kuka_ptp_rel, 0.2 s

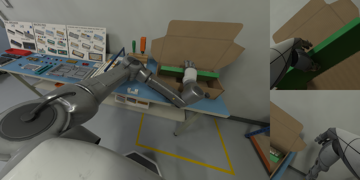R joints 94 74 -57 92 85 -74 31, 727 -333 406, 17 4 -98, 96 20 17, 104, tips 9 -10 133, 25 112 135, 6 113 135, -11 113 131. L joints 79 19 -95 93 -4 -102 113, 726 -60 95, 75 16 -64, -63 -13 -77, 77, tips 17 -43 136, 25 -134 124, 5 -138 129, -16 -136 121. Torso joints 565. Base. Camera 127 33 483, 60 30 -74, 45 -89 0

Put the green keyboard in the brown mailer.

L: PTP_REL {A1 0.00, A2 -0.05, A3 0.00, A4 -0.10, A5 0.00, A6 0.05, A7 0.00}
L: GRIP(82.2)
L: SET_index({index_x 0.7, index_y -7.0, index_z -6.2})
L: SET_middle({middle_x 0.0, middle_y -10.8, middle_z -7.9})
L: SET_ring({ring_x -0.5, ring_y -9.0, ring_z -7.8})
